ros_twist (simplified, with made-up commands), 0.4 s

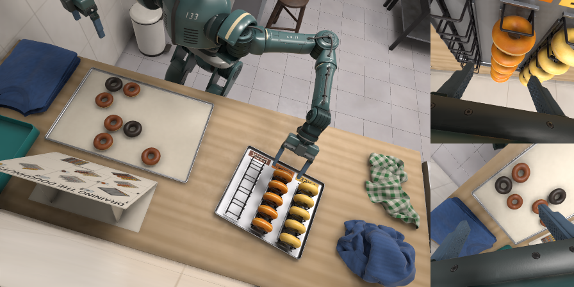R 377 -176 1107, 0 0 -100, 0 100 0, 110. L 267 642 910, 67 13 -73, -15 99 4, 86. Base. Camera 701 555 1738, -37 -19 -91, -62 78 9

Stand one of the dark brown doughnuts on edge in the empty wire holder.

right_twist: {linear: {x: 0.000, y: 0.000, z: 0.000}, angular: {x: 0.00, y: 0.00, z: 0.00}}
right_gripper: {position: 0.110}
left_twist: {linear: {x: 0.170, y: -0.203, z: 0.027}, angular: {x: 0.75, y: 0.15, z: -0.67}}
left_gripper: {position: 0.086}
cmd_vel: {linear: {x: 0.000, y: 0.000}, angular: {z: 0.000}}
